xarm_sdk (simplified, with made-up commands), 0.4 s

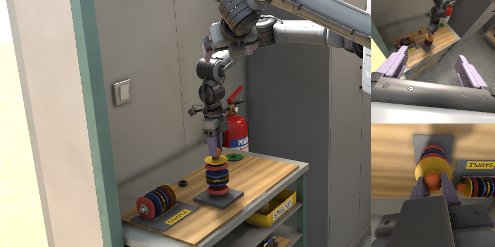R 512 -325 195, -1 0 -100, 55 83 -1, 33. L 537 119 614, -3 -84 -54, -100 -2 9, 94. Base. Camera 773 1343 835, -9 -95 -30, -99 12 -7
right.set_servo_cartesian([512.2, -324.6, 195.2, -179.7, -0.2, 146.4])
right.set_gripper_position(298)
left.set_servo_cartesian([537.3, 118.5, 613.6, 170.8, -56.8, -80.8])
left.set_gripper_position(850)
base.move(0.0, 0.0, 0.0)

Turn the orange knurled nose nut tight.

right.set_servo_cartesian([512.9, -323.8, 195.2, -180.2, 0.1, 97.2])
right.set_gripper_position(240)
left.set_servo_cartesian([537.3, 118.4, 612.8, 170.8, -56.8, -80.9])
